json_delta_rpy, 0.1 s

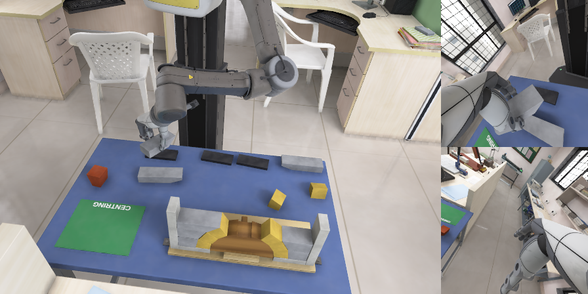R 488 -377 495, 0 0 -100, 100 0 0, 104, tips 9 -10 133, 25 112 135, 7 113 135, -11 113 131. L 512 144 145, 0 0 -100, 32 95 0, 42, tips 14 -21 134, 25 -79 135, 7 -79 135, -11 -46 60. Base. Camera 1141 606 799, -70 -27 -66, -39 92 4

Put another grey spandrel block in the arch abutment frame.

{"right": {"position": {"x": 0.0, "y": 0.4, "z": 0.1}}, "left": {"position": {"x": 6.1, "y": 22.2, "z": 4.4}, "rotation": {"roll": -0.1, "pitch": 0.1, "yaw": 5.6}, "grip": 0.27}}
